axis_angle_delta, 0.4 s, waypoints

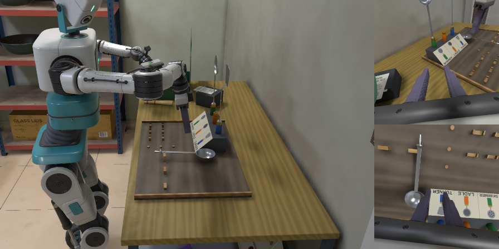R 490 -142 118, 18 0 -98, 18 98 3, 30. L 476 267 160, 56 -71 -43, -79 -62 1, 39. Base. Camera 219 -1427 794, 18 87 -45, 98 -19 2

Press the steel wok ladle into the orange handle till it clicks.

right position: -3.2 -4.8 -2.2; rotation: 0.17 0.98 -0.04 25.3
left position: 0.0 0.0 0.0
base: 0.0 0.0 0.0
